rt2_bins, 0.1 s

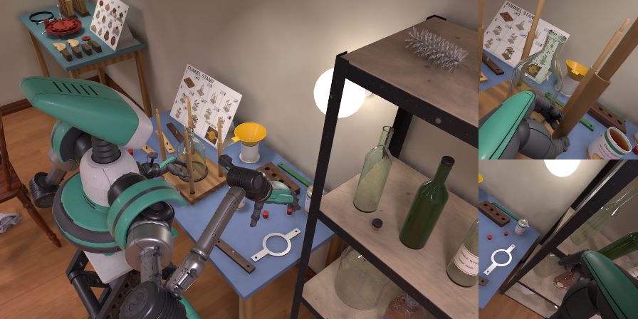R 297 -360 1222, 0 0 -100, 100 -1 0, 96, tips 15 -12 123, 21 106 124, 4 106 125, -13 107 122, -28 104 102. L 393 233 872, 62 -63 -48, -71 -70 0, 16, tips 15 -30 124, 24 -60 125, 6 -61 125, -10 -43 56, -22 -42 51. Base. Camera -221 -877 2045, 47 59 -66, 79 -62 1

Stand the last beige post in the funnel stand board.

0 128 128 128 128 128 128 0 128 128 128 128 128 128 128 128 128 128 128 128 128 128 128 128 128 127 128 128 128 253 128 128 128 128 128 128 128 128 128 128 128 128 128 128 128 128 128 128
